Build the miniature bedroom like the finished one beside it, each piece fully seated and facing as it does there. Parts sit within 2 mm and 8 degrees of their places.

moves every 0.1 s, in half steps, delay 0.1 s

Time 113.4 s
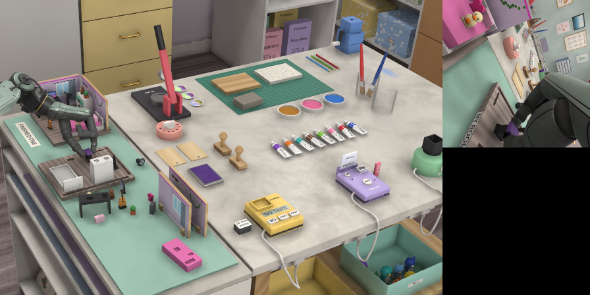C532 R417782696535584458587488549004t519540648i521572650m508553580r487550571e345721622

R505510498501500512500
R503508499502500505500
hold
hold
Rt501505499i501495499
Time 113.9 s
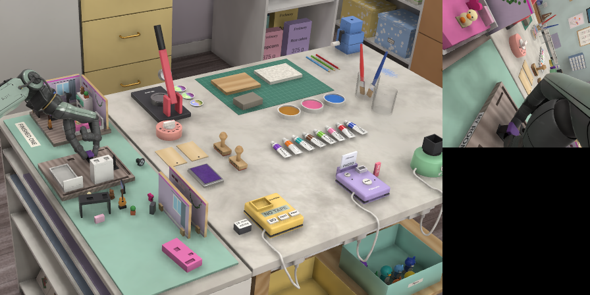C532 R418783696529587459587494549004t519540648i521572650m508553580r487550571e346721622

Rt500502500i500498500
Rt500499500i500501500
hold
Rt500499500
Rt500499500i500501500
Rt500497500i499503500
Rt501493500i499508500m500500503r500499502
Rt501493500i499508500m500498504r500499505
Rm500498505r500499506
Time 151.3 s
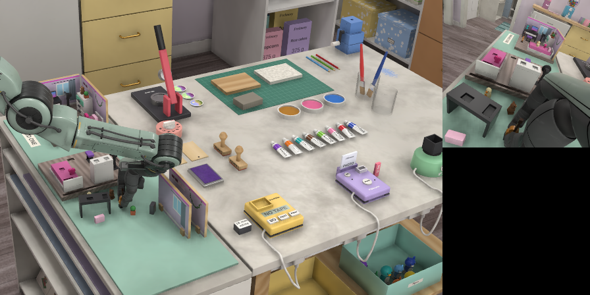C532 R449786644475597492461497592000t520543649i522564651m508552584r487549575e402700609

Rm500501497r500501498
hold
hold
R501478503500502500500
R500456504500506500500
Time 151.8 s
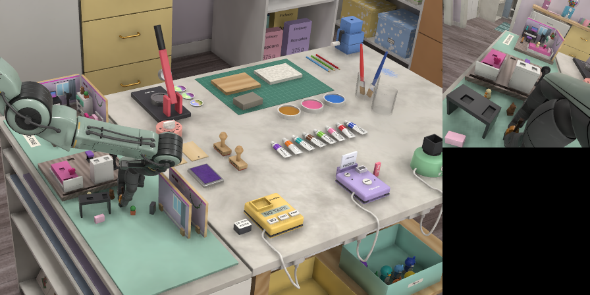C532 R449785644475597492461497592000t520543649i522564651m508553580r487550572e401700609

R496450507500518500500
R496452512502532501500
R496454516503538499500
R495456524503544499500
R491460531503552499500
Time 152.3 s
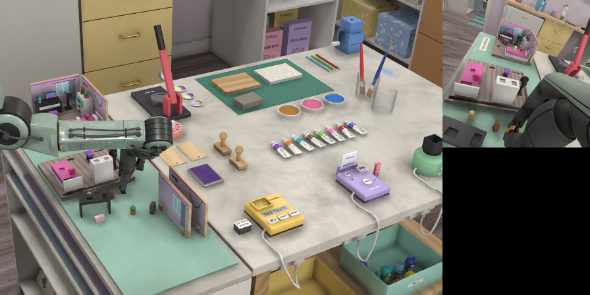C532 R449772648476597500485497599000t520543649i522564651m508553580r487550572e390709606

R490464538503558499500
R487470545503566499500
R482478549503570499500
R480486548504568497500
R480494546502566496500
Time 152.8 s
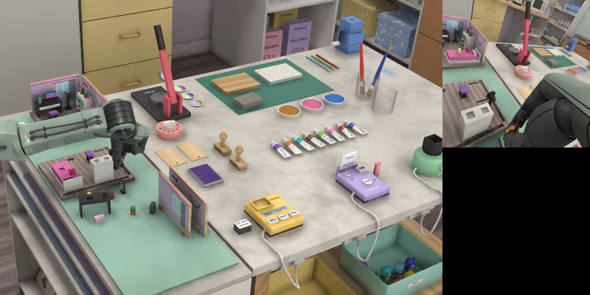C532 R446763660481597515543495590000t520543649i522564651m508553580r487550572e367719604

R478498540502562496500
R479500534502554496500
R480502530502548496500
R481502529500548496500
R480504528500546496500
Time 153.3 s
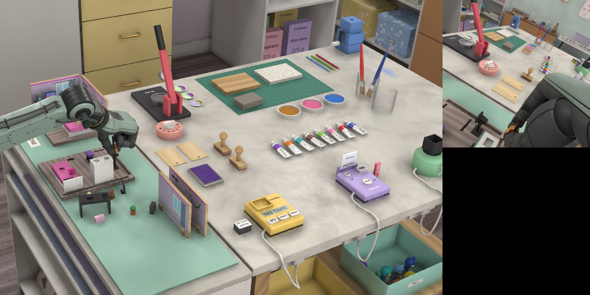C532 R441763670494597522583493555000t519543649i522564651m508553580r487550572e346724602

R480506526501542498500
R479506523501540498500
R479506523499540497500
R479506525499542497500
R477508524499544497500
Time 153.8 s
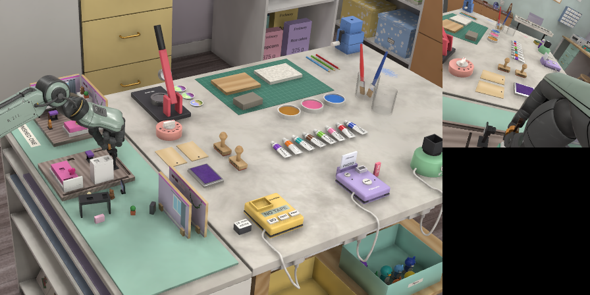C532 R435764678506597522599490514000t519543649i522564651m508553580r487550572e339724600

R477508524498544499500
R475508523498544499500
R471508526498548499500
R467510526498554499500
R463510529498558499500
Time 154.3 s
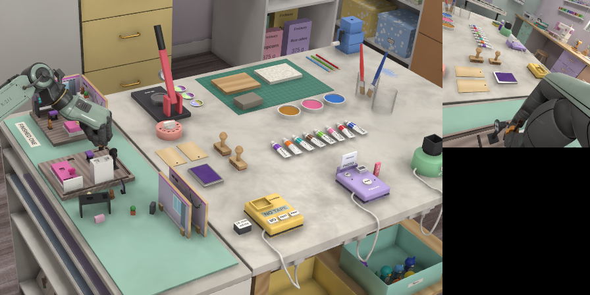C532 R428766684516597516596489474000t519543649i522564651m508553580r487550572e342724605

R455514531497564501500
R448518532496568500500
R442520531495568502500
R441524529496564503500
R444532523496556503500
